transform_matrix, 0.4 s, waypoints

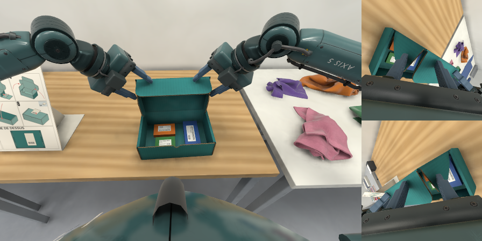R 493 -97 225, 40 51 -76, -22 -75 -62, 61. L 488 98 226, 40 -51 -76, 24 -74 63, 60. Base. Head -3 47. Camera 108 -4 479, 69 -3 -73, -5 -100 0
right matrix: 0.890 -0.225 0.397 0.493 -0.418 -0.751 0.511 -0.097 0.183 -0.621 -0.762 0.225; gripper: 0.061
left matrix: 0.884 0.242 0.401 0.488 0.435 -0.739 -0.513 0.098 0.172 0.628 -0.759 0.226; gripper: 0.060
base: 0.000 0.000 0.000
head: -0.048 0.812

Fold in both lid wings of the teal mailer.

right matrix: 0.858 -0.141 0.494 0.465 -0.447 -0.677 0.585 -0.099 0.252 -0.723 -0.644 0.207; gripper: 0.060
left matrix: 0.853 0.148 0.500 0.460 0.459 -0.667 -0.586 0.098 0.247 0.730 -0.638 0.212; gripper: 0.063
head: -0.051 0.811
